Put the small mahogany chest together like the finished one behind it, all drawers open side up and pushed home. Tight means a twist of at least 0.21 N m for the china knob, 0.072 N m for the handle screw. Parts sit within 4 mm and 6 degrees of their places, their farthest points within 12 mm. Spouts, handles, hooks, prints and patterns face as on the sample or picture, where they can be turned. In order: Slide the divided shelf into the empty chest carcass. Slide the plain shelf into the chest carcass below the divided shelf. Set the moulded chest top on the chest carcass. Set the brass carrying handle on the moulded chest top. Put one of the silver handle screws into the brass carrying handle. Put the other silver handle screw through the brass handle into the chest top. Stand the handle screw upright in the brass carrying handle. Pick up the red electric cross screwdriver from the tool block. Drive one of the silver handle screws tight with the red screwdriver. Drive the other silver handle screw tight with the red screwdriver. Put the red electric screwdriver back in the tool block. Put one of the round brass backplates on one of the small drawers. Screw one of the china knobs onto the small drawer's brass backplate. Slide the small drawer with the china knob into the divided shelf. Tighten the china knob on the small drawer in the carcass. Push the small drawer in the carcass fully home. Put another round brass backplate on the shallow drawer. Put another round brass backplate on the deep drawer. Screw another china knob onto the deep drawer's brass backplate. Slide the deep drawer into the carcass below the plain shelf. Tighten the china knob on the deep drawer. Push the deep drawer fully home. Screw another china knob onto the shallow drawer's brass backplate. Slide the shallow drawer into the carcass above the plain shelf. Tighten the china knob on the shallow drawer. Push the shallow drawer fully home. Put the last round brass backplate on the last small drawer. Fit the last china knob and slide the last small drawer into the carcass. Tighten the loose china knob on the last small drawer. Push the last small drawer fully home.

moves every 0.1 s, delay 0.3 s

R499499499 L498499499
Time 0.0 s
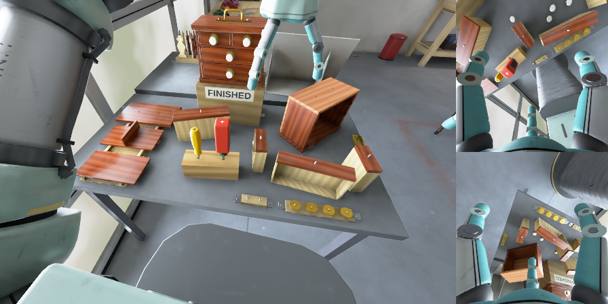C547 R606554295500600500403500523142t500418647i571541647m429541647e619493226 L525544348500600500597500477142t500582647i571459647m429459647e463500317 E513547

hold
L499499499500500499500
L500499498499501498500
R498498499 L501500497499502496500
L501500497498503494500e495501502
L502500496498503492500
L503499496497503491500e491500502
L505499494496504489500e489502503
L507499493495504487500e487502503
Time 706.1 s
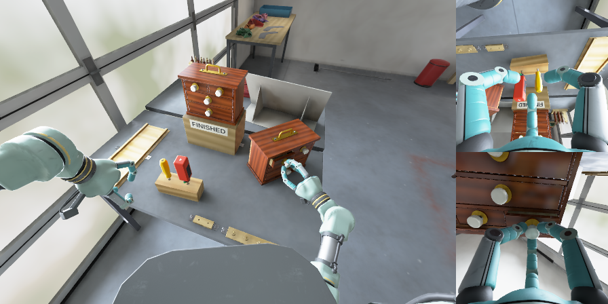C547 R560645362456500590419456461019t500483647i515509647m485509647e550646248 L427618320512595529401515492043t500530633i525485632m475485633e363575264 E496547

R501499499482500539500i486492492
R501499499474500554500i485492492m514491492
R500499499471500560500e508501497
R501499499470500561500
R500499499470500562500t500513494i483491491m516490491
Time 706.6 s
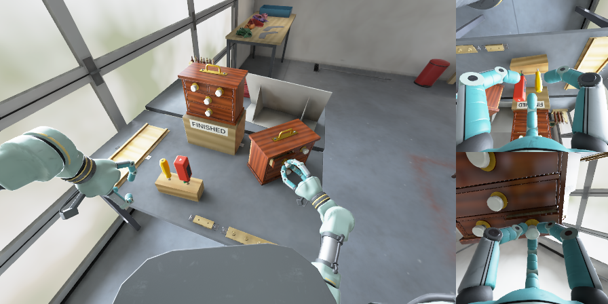C547 R560645362457500590439426471019t500483646i516508646m485509646e552646247 L427618320512595529401515492043t500530633i525485632m475485633e363575264 E496547

R501499499470500562500t500515493i481490489m518488489e509500498
R501499499471500562500t500513494i483491491m516490491
R501499499471500562500t500515493i481490489m518488489
R501499499470500562500t500516492i479489487m520487488e510500498
R500499499470500562500
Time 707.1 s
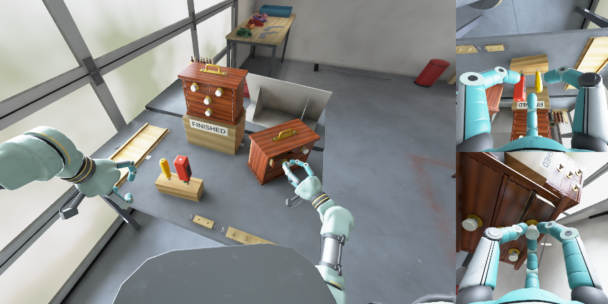C547 R559645363457500590522403511018t500483646i516508646m485509646e556646245 L427617320512595529401515492043t500530633i525485632m475485633e363575264 E496547

R501499499470500561500
R501499499470500561500e511499498
R501499499471500562500
R501498500471500562500
R501499500470500562500
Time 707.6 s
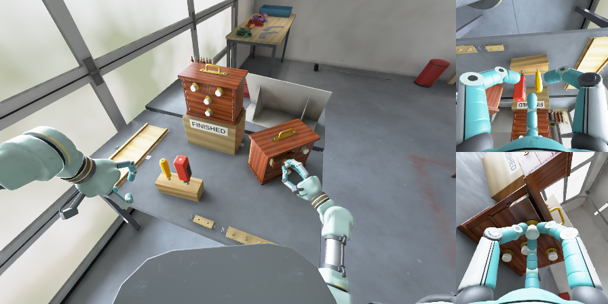C547 R559645363457500590585467541018t500483646i515508646m485509646e560646243 L427617320512595529401515492043t500530633i525485632m475485633e363575264 E496547

R501499500470500562500e514499498
R501499499470500562500
R501499499471500562500
R501499499471500562500t500514493i481491489m518488489e515498498
R501499499470500562500t500516492i479490487m520487487
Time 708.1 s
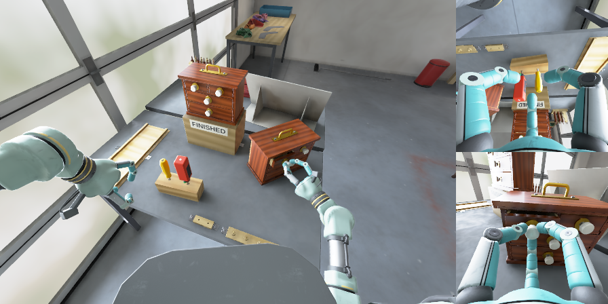C547 R559645363457500590566569531018t500483646i515508646m485509646e566646242 L426618320512595529401515492043t500530633i525485632m475485633e363575264 E496547

R501499499470500562500t500514494i482491490m517489490e516497498
R501499499470500562500t500512494i484492491m515490491
R500499499470500562500t500514493i482491490m517489490
R500499499470499562500t500516492i480490488m519488488
R500499499472499558500i479490487m520487487e520494500
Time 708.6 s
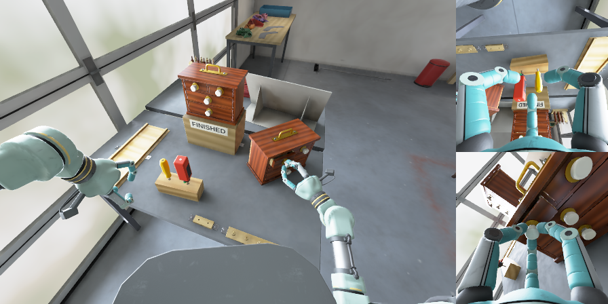C547 R559644363457500590493600497018t500483646i515509646m485508646e573644240 L426617320512595529401515492043t500530633i525485632m475485633e363575264 E496547

R501499499480500542500
Rt500514493i482491490m517489490
Rt500511495i485493493m514491492
hold
Ri485493492
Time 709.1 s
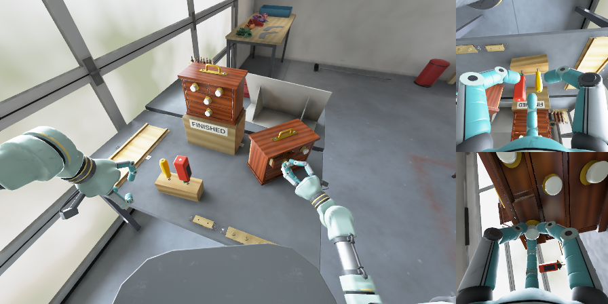C547 R559645363457500590431564467018t500483646i515509646m485508646e580643239 L426618320512595529401515492043t500530633i525485632m475485633e363575264 E496547

hold
Rt500506497i492496496m507495496
Rt500500499i500500501m501500500
Rt500499500i501501500m499501500
Rt500498500i502501500m498501500
Rt500497500i503502499m497502499
Rt500495500i504502500m496502500
Ri503502500
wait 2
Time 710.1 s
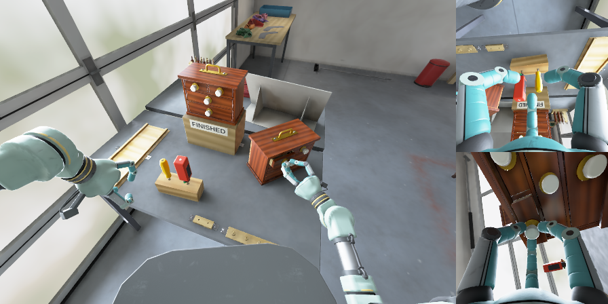C547 R559645363457500590430564467026t500479646i518510646m482510646e580643239 L426618320512595529401515492043t500530633i525485632m475485633e363575264 E496547

hold
R500499499505501490500
R500499499514501471500
R500499499523500453500
R501498500527500443500
R501499500529500440500e478505506
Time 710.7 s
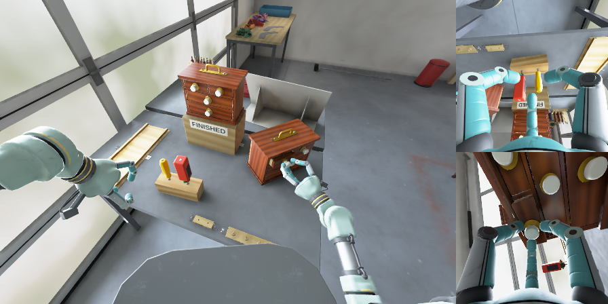C547 R559645363457500590437572471032t500476646i521512647m479512647e578643239 L426618320512595529401515492043t500530633i525485632m475485633e363575264 E496547

R501499499529500439500
R501499499529500439500
R501499499529500438500e481503505
R500499499530500438500
R500499499530500439500
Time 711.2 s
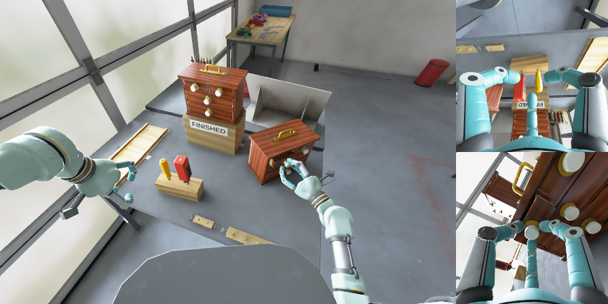C547 R559645363457500590525596512032t500476646i521512647m479512647e571645240 L426618320512595529401515492043t500530633i525485632m475485633e363575264 E496547

R501499499530500439500
R501499499529500439500e485502506
R501499499529501438500
R500499499529501439500
R501498499530500439500
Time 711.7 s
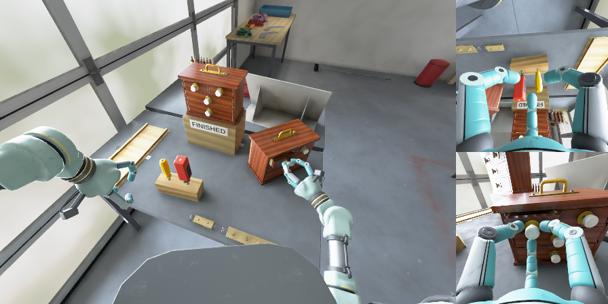C547 R559645363457500590583539540032t500476646i521512647m479512647e564646242 L427618320512595529401515492043t500530633i525485632m475485633e363575264 E496547

R501498499529500439500e489500507
R501499499529500438500
R501499499529500438500
R501499499529500438500e489500507
R501499499530500439500
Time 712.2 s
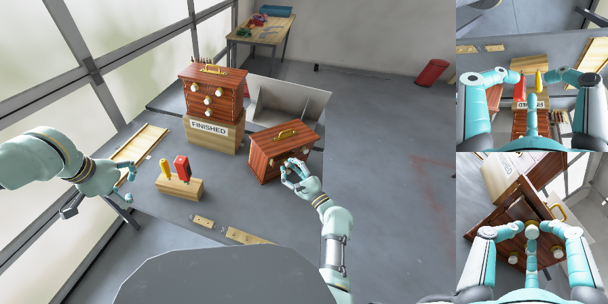C547 R559645363457500590570437533032t500476646i521512647m479512647e559646244 L426618320512595529401515492043t500530633i525485632m475485633e363575264 E496547

R500499499530500439500
R501499499529500439500e490500507
R501498500529500439500
R501498500529500439500
R500499499529500438500e491499506
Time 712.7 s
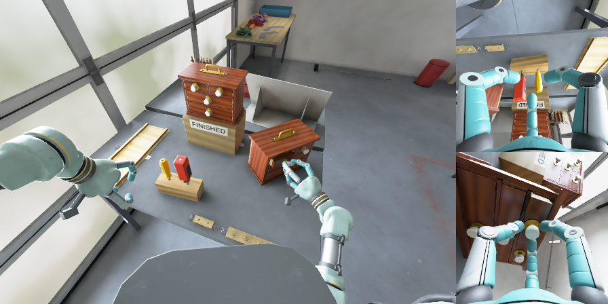C547 R559645363457500590501400500032t500476646i521512647m479512647e555646246 L427618320512595529401515492043t500530633i525485632m475485633e363575264 E496547

R501500499529500438500
R501499499525500449500
R501499499516500468500
hold
hold
